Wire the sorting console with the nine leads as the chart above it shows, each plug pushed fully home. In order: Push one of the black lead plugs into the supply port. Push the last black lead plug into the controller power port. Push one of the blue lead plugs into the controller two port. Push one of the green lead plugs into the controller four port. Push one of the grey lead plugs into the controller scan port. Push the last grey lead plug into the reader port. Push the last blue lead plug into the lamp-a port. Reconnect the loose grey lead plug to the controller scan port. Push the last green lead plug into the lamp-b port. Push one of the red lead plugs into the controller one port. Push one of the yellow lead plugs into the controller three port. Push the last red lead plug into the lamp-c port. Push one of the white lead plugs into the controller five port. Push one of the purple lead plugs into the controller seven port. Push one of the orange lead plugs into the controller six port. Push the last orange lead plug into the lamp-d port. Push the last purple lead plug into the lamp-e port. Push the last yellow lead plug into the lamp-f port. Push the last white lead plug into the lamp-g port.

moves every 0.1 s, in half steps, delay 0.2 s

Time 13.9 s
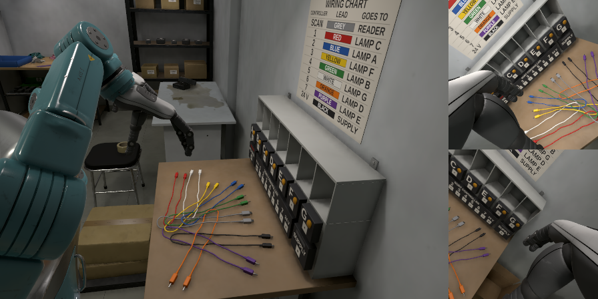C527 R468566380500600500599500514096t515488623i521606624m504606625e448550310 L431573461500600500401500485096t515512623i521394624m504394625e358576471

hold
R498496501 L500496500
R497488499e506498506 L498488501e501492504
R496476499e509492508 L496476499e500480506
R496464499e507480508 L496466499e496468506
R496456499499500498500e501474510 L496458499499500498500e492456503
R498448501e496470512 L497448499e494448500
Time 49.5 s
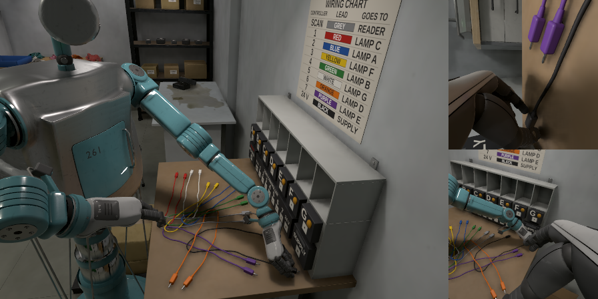C527 R454599359494585552597492524096t515488623i521606624m504606625e366563303 L554670394565574486522500598015t515474624i515432625m506456574e478600461

Lt500496500i500503500
hold
Lt500496500i500503500
Lt500496500i500503500
Li500503500
Lt500497500i500504500
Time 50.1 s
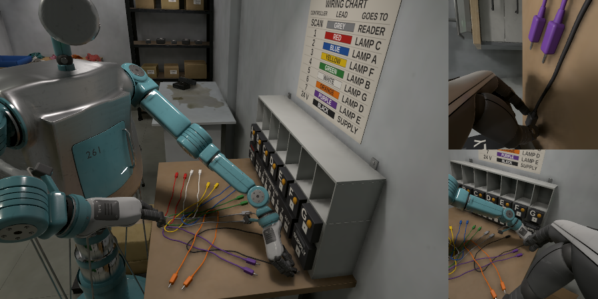C527 R454599359494585552597492524096t515488623i521606624m504606625e366563303 L554670394565574486522500598009t515470624i516435625m506456574e478601461

Lt500497500i500504500
Lt500496500i500504500
Li500504500
Lt500500499i500501500
Lt501496498i501505498m500500499
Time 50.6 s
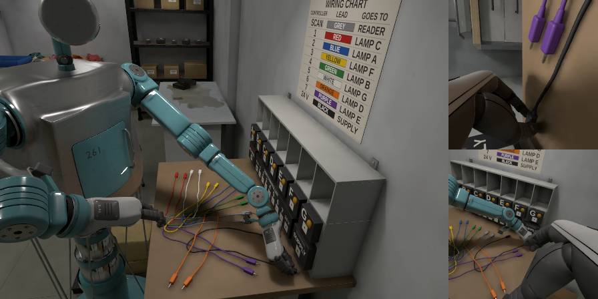C527 R454599359494585552597492524096t515488623i521606624m504606625e366563303 L554670394565574486522500598003t515466624i516439626m506456574e478601461

Lt501490497i502510496m500500497
Lt501488496i502512495
Lm500500497
Lm500500497
Lm500500497
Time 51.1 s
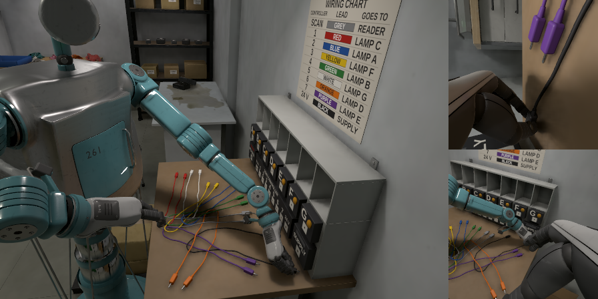C527 R454599359494585552597492524096t515488623i521606624m504606625e366563303 L554670394565574486522500598001t515464624i516441625m506456572e478601461

Lm500500497
hold
Lm500500497
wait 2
L500480500t501486495i502514495m500500497
L500460500i502515495
L491452505500494500500
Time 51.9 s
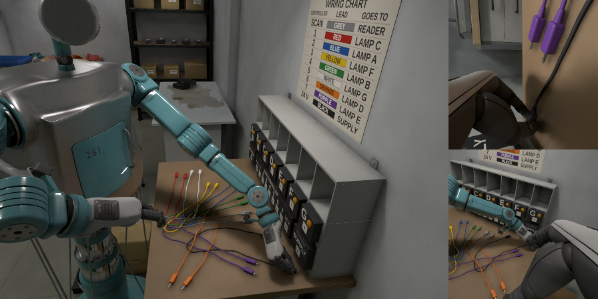C527 R454599359494585552597492524096t515488623i521606624m504606625e366563303 L554670394565574486522500598001t515464623i516441625m506456566e478601461

L483450506500486500500m500499498
L473460509500476500500m500499499e492530551
L470472510498464501500
L473484515498460501500
L482492515497464499500
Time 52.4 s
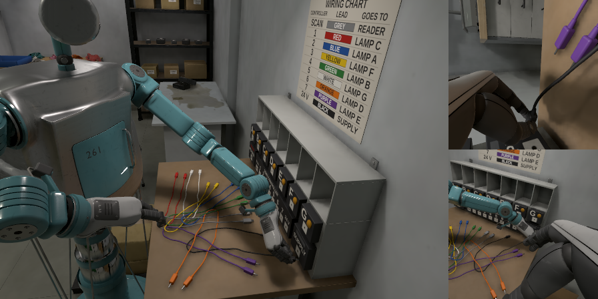C527 R454599359494585552597492524096t515488623i521606624m504606625e366563303 L552659395566574491515499599001t515464623i516441625m506455563e480606476

L496500512499472498500
L509508508
L514510504500496500500
L511508503
hold
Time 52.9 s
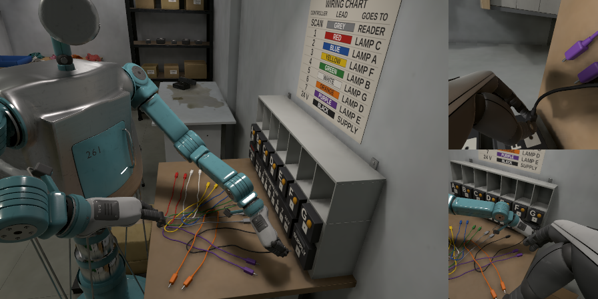C527 R454599359494585552597492524096t515488623i521606624m504606625e366563303 L547657399566574509486500599001t515464623i516441625m506455563e472614476

hold
hold
hold
hold
hold
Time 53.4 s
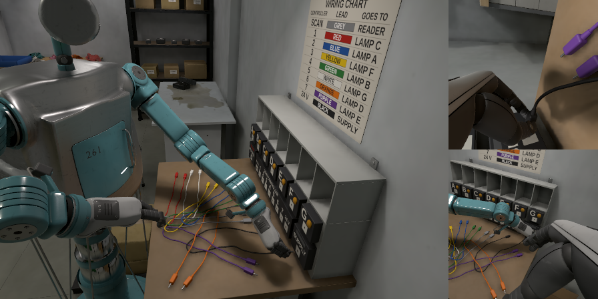C527 R454599359494585552597492524096t515488623i521606624m504606625e366563303 L549658399566574509486500599001t515464623i516441625m506455563e473613476

hold
L504500501501496497500
L509500501501494496500
L509502501500494494500
L509502501500494494500
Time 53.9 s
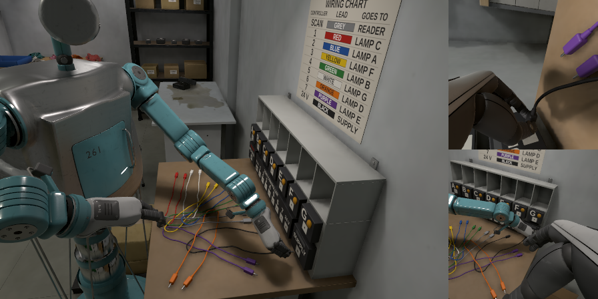C527 R454599359494585552597492524096t515488623i521606624m504606625e366563303 L549658399567574510485500599001t515464623i516441625m506455563e473613475

L511500501501496496500
L513498502
L511500503
L509500501
hold
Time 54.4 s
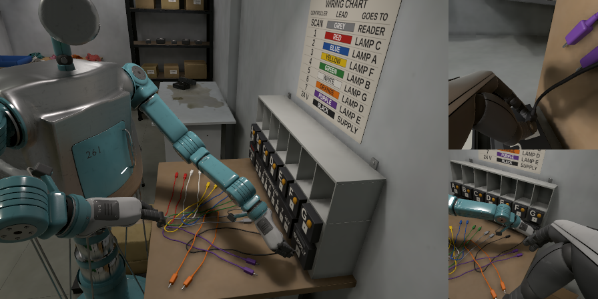C527 R454599359494585552597492524096t515488623i521606624m504606625e366563303 L552658400569571513481500598001t515464623i516441625m506455563e472613473

hold
hold
L504500501501502497500t502477491i504523490m500500501
L507500502501502496500t503469485i506531483
L511498503501502496500i506531483
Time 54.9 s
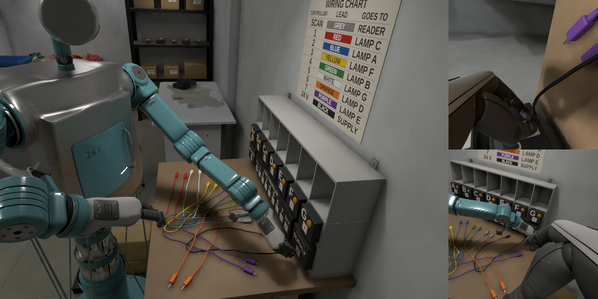C527 R454599359494585552597492524096t515488623i521606624m504606625e366563303 L553658400569571513481500598001t516464623i516442625m506455563e473612473

L514498504t503468485i504532483m500500499
L519498506i505531483
L521498508
L522498509
L524500509
